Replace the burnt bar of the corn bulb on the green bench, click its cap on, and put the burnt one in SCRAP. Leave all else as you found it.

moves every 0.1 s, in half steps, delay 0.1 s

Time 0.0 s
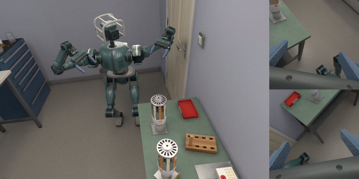C539 R404651509567566466446512417110e321670550 L524660546445562444427496568110e558672635

hold
R500496500 L500496500
R500488500e500488500 L500488500e500488500
R500476500e500476500 L500478500e500476500
R500466500e499464502 L500466500e499464502
R500458500e501458498 L500456500e501460498
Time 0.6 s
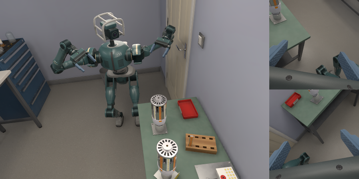C539 R404647509567566466446512417110e321668550 L524657546445562444427496568110e558670635

R500446500e504450498 L500446500e502454494
R500452500e504456498 L500454500e502458497
R500460500e500460500 L500460500e500460500
R500462500e500462500 L500460500e500460500
R500462500e500462500 L500460500e500460500
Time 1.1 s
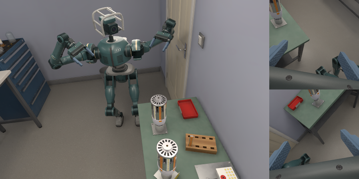C539 R404635509567566466446512417110e321656550 L524645546445562444427496568110e558659634

R500462500e500462500 L500464500e500462500
R500460500e500460500 L500462500e500462500
R500460500e500460500 L500460500e500460500
R500462500e499462502 L500460500e500460500
R500464500e500464500 L500464500e500462500
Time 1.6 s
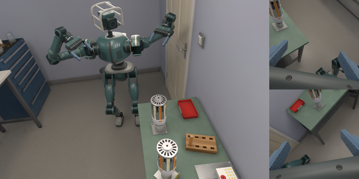C539 R404624509567566466445512417110e322646550 L524634546445562444427496568110e558648634

R500462500e500462500 L500462500e500462500
R500462500e500462500 L500462500e500462500
R500466500e499464502 L500464500e499464502
R500468500e499468502 L500468500e500466500
R500466500e500466500 L500466500e500466500
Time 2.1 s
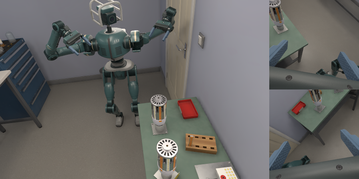C539 R404615509567566466445512417110e321636550 L524625546445562444427496568110e558638634

R500464500e500464500 L500464500e500466500
R500466500e500466500 L500468500e500466500
R500466500e500466500 L500466500e500466500
R500468500e498468499 L500468500e499466502
R500476500e496470502 L500474500e497466508
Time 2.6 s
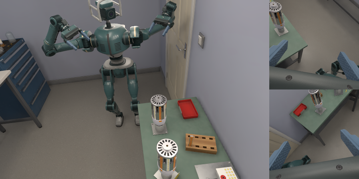C539 R404606509567566466445512417110e321627550 L524616546445562444427496568110e558629634

R500488500
hold
hold
hold
L500498500
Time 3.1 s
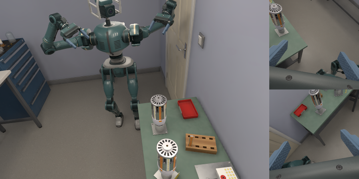C539 R404604509567566466445512417110e321624550 L524614546445562444427496568110e558625635

hold
B503498502
B510493507
B519487513
B528481519
B537476524
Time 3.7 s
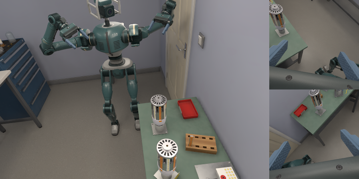C539 R404603506568566467447512416110e319623545 L523613544446562443425496566110e555625634

B544472529
B549469533
B552467535
B554466537
B554466537
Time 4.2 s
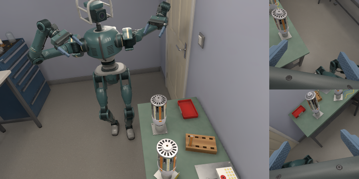C539 R401604480571566474456512411110e313623510 L515613531453562438419496558110e537625624

B552466536
B549468533
B544472530
B538476525
B530480521
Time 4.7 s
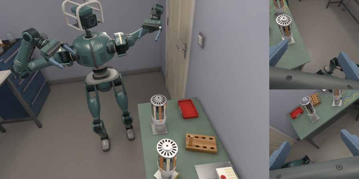C539 R400604450574566484468512406110e309623469 L507613515461562432412496547110e518625611

B522485515
B513491509
B505497504
B504498506
B508494512
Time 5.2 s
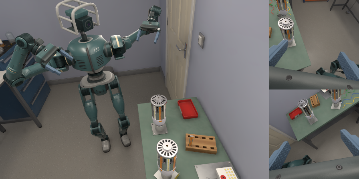C539 R401604438574566487473512405110e310623453 L505613509464562431410496543110e511625605

B515489521
B522485529
B528481537
B533478543
B538475550
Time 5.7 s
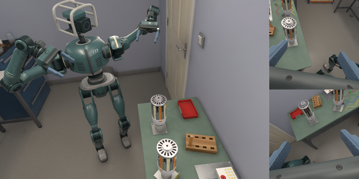C539 R407604430575566493481512403110e315623436 L505613508470562428406496535110e502625604

B542473555
B546471561
B550469566
B553467569
B555466572
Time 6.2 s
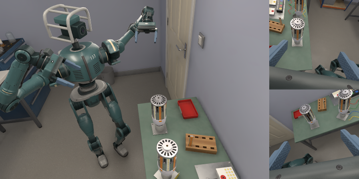C539 R425603409575566509501512401110e333623396 L504613506486562423401496515110e482625599

B556465574
B557465576
B558464577
B559465577
B558465575
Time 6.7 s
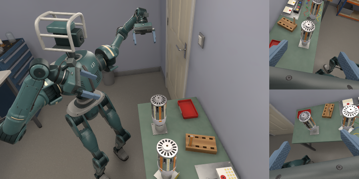C539 R454604387570566529528512405110e369623350 L503613502507562422401496488110e457625586

B556466573
B553467570
B550468567
B547470563
B543472558
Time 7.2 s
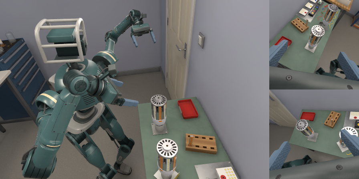C539 R487604374560566546552512415110e414623316 L505613498527562427407496462110e438625567

B539475552
B534478546
B529481539
B524484532
B518488524
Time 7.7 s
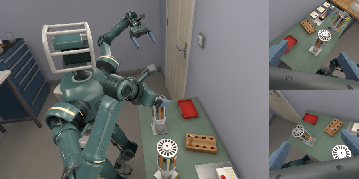C539 R511604371550566556567512426110e450623301 L506613496540562433416496446110e428625552

B512492516
B506496508
R497498501
hold
hold
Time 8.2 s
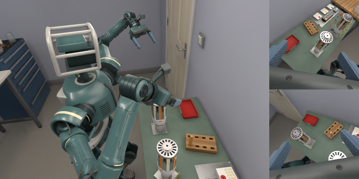C539 R518604371547566559570512430110e461623297 L506613495544562435419496442110e425625547

hold
hold
E496510
E486534
E471568
E457602
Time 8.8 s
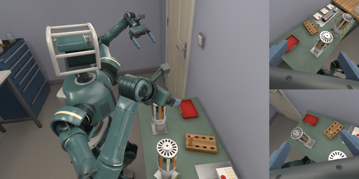C539 R518603371547566559570512430110e461623297 L506613496544562435419496442110e425625547

E448624
E445630
E450618
E462590
E478554
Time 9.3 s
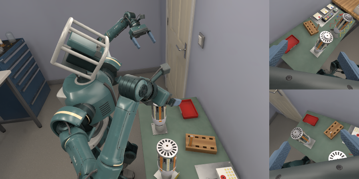C539 R518603371547566559570512430110e461623297 L506613496544562435419496442110e425625547

hold
hold
hold
hold
hold
hold
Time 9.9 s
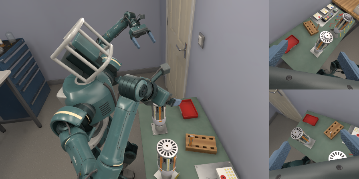C539 R518603371547566559570512430110e461623297 L506613496544562435419496442110e425625547

R499514520498502500460 L517520489506504500460
R498530540496502502460 L533540476512510501460
R499546562494504502460 L552562465518516499460
R500554572494506502463 L562572459522518497460
R498560582494506502500 L566580455524520495460
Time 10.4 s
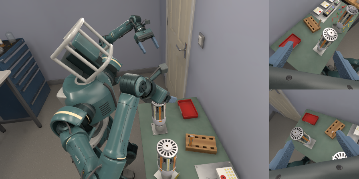C539 R517611380548568555568510428088e463624299 L514623490538568438414502449083e432624548

R496562584494506502500 L568580453524520493460
R496562584492506502500 L568580453525522489460
R498562584492506502500 L568580453523522487465
R498562584492506504500 L568578455521522487500
R496562584494506504500 L564574457521522487500
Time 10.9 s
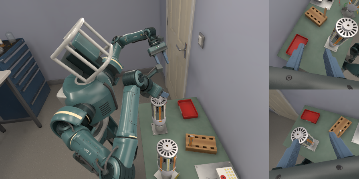C539 R517627402550572548564506423064e474623309 L531644478533578447407518469038e455627549

R496560582494506502500 L554558467517518487500
R496560582492506502500 L539542476511512489500
R498562578492506502500 L521522487506506492500
R500564572494504502500
R505560558496504502500 L500500500500500500500
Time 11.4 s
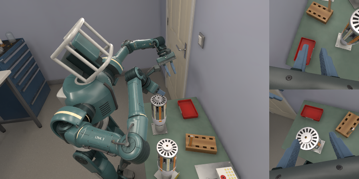C539 R516644424551576539559501420064e486621327 L542655471533581452406529484026e472635546

R508554542
R511548529498502500500
R511542519
R507524510
hold
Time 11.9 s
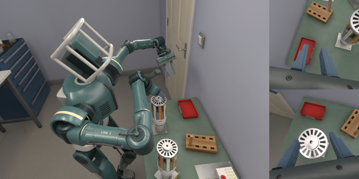C539 R518657433552577536558500418064e492626337 L542655471533581451406529483026e472636546

R500500500
hold
R500502502
R499512512
R499526522
R499536522
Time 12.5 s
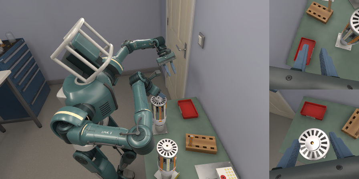C539 R518659434552577537558500418064e492627338 L542655471533581451406529483026e472635546

R499540514
R500538506
R498532502
R500524500
R500518500
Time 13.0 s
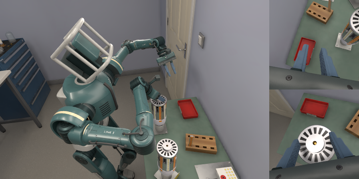C539 R518668437552577537558500419064e493632341 L542655471533581451406529483026e472635546

R500510500
hold
hold
R500500500500500500460
R500500500500500500460
R500500500500500500460
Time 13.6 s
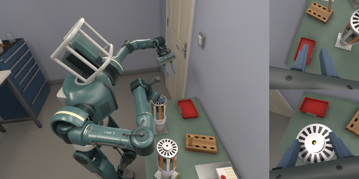C539 R518670437552577537558500419059e493633341 L542655471533581451406529483026e472635546

R500500500500500500460
R500500500500500500460
hold
R500498498
R500488498
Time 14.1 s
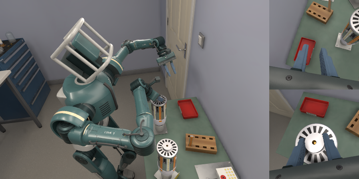C539 R518670437552577537558500419038e493633341 L542655471533581451406529483026e472635546

R500474498
R500456498e498470500
R498446496
R501440490500502500500
R499432476500504500500 L498502498502500500500
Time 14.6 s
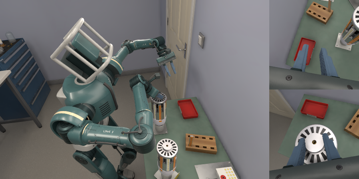C539 R518662437552577537558500418036e493629341 L542655471533581451406529483026e472635546

R495434446500510500500 L483500481508502504500
R492446417500518500500 L464500460516502509500
R491460401500522500500 L445502439523502515500
R491468397500522500500 L432504426529502520500e607528439
R489472397500522500500 L426504422533502522500
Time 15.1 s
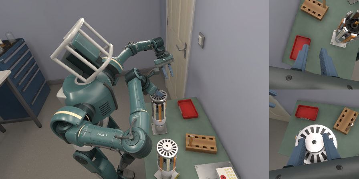C539 R517647421556577531548500412036e488621330 L535656464527587459404524487026e481640542

R489470395498524500500 L424502420535502522500e621494400
R489470395498524502500 L424502420535500522500e605462399
R489470395498524502500 L424504422533498524500
R489472399500522500500 L431514432527496521500e559438413
R489474407500520500500 L445528443521498517500e535438436
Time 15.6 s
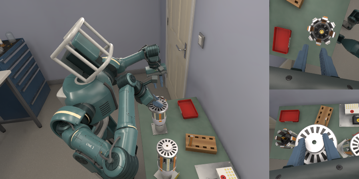C539 R514639394560577518529500404036e475619311 L516656444510599488401509493026e510636517

R490478425498516500500 L466538464513498513500e516456463
R495484448498512500500 L481540481508498508500e507482482
R499492472500508500500 L494528494
L498510498
hold
